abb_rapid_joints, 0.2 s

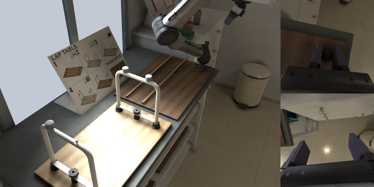R joints -56 41 14 137 -152 55 15, 201 -378 216, 42 6 -91, 14 -99 0, 94. L joints 42 15 -126 94 -11 -30 -121, 189 -55 35, 7 -64 -76, -99 -11 0, 25. Torso joints 541. Base. Camera -226 1188 760, 46 -65 -60, -81 -58 1
T_ROB_R: MoveAbsJ [-55.5,40.6,13.8,136.6,-152.0,55.3,14.9], vmax, fine, tool0;
T_ROB_R: g_MoveTo 94.0;
T_ROB_L: MoveAbsJ [41.7,15.2,-126.2,94.2,-10.7,-30.0,-120.9], vmax, fine, tool0;
T_ROB_L: g_MoveTo 24.6;
Set_torso [541.4];
Set_base [0.0,0.0,0.0];

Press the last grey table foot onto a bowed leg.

T_ROB_R: MoveAbsJ [-55.5,40.5,13.8,136.6,-152.1,55.4,14.9], vmax, fine, tool0;
T_ROB_L: MoveAbsJ [42.9,15.7,-126.6,96.7,-9.9,-31.5,-121.1], vmax, fine, tool0;
T_ROB_L: g_MoveTo 0.2;
